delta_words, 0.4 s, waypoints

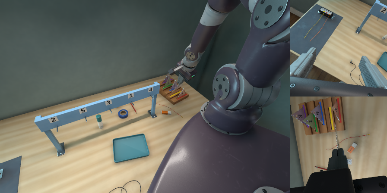R 209 428 634, 0 93 37, 60 30 -74, 1. L -241 350 2, -53 70 48, 66 -1 75, 94. Base. Camera 665, 2 65 76, 100 -4 0

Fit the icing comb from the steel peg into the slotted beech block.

R right 12 down 46 away 121 tipnear 14 cw 1 tipright 4 close 1 L away 3 tipaway 0 B500500500
